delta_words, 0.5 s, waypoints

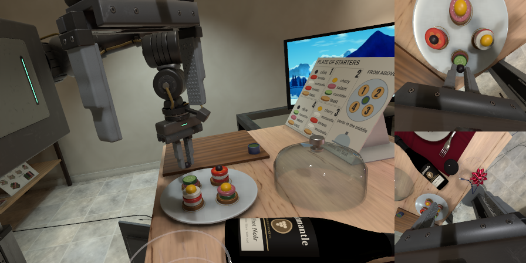R -44 43 236, 0 100 0, -60 0 -80, 110. L -71 261 584, 0 100 0, -78 0 -62, 19. Base. Camera 349, -5 30 95, 99 15 0

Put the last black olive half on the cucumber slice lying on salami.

R right 0 L down 19 away 1 tipaway 0 close 3 B500500500
